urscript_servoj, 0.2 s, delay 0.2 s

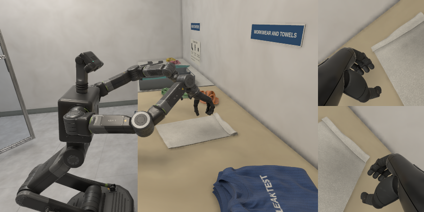R joints 99 18 -52 60 52 -85 21, 716 -139 974, 0 0 -100, 98 18 0, 42, tips 15 19 124, 21 75 125, 4 76 125, -12 75 122, -28 77 110. L joints 118 23 -93 71 74 -76 54, 685 120 973, 0 0 -100, -100 -8 0, 42, tips 15 -18 124, 21 -76 125, 4 -75 125, -12 -76 122, -28 -78 109. Torso joints 163. Base. Camera 389 -1172 1458, 8 92 -37, 99 -11 -6
servoj([1.7195, 0.3137, -0.9150, 1.0406, 0.9160, -1.4861, 0.3663]) # right
rq_move(144) # right
set_thumb([0.015, 0.019, 0.124]) # right
set_index([0.021, 0.075, 0.125]) # right
set_middle([0.004, 0.076, 0.125]) # right
set_ring([-0.012, 0.075, 0.122]) # right
set_little([-0.028, 0.077, 0.110]) # right
servoj([2.0628, 0.4065, -1.6267, 1.2315, 1.2900, -1.3231, 0.9388]) # left
rq_move(143) # left
set_thumb([0.015, -0.018, 0.124]) # left
set_index([0.021, -0.076, 0.125]) # left
set_middle([0.004, -0.075, 0.125]) # left
set_ring([-0.012, -0.076, 0.122]) # left
set_little([-0.028, -0.078, 0.109]) # left
set_torso([0.163])
set_base([0.000, 0.000, 0.0000])

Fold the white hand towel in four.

servoj([1.6749, 0.3166, -0.9221, 1.0454, 0.8946, -1.4479, 0.3767]) # right
set_little([-0.028, 0.078, 0.110]) # right
servoj([2.0193, 0.4015, -1.6378, 1.2291, 1.2552, -1.2915, 0.9632]) # left
rq_move(142) # left
set_little([-0.027, -0.078, 0.109]) # left
set_base([0.000, 0.000, -0.0002])
